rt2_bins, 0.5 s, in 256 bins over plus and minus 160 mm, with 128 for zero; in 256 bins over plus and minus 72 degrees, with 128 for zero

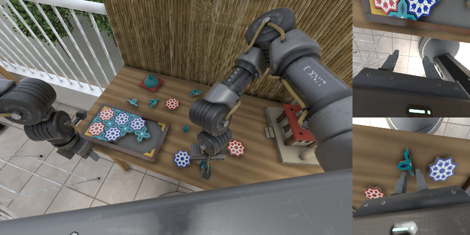R 295 -140 33, 0 0 -100, 12 99 0, 24. L 361 281 86, 1 0 -100, -53 -85 -1, 63. Base. Head -8 57. Camera 119 -9 644, 53 -7 -84, -13 -99 0

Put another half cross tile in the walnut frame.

0 130 128 124 128 128 128 199 128 128 128 128 128 128 108 128 128 128 128 128
